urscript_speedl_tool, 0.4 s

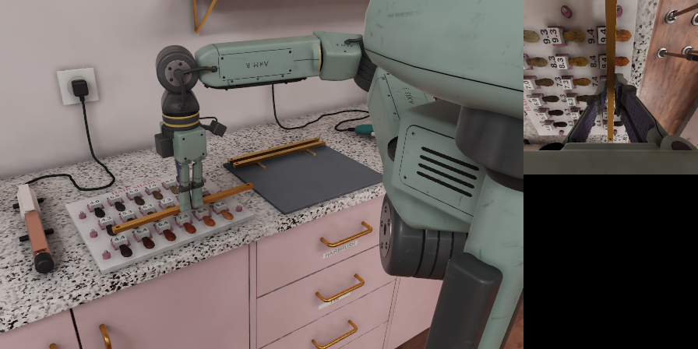R -138 405 701, 1 100 0, 57 -1 -82, 12. Base. Camera 476, 0 45 89, 100 -1 0

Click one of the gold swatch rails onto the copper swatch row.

speedl(in_tool([-0.062, 0.023, 0.035, 0.01, -0.01, -0.02]), a=5)
rq_move(255)
set_base([0.000, 0.000, 0.000])
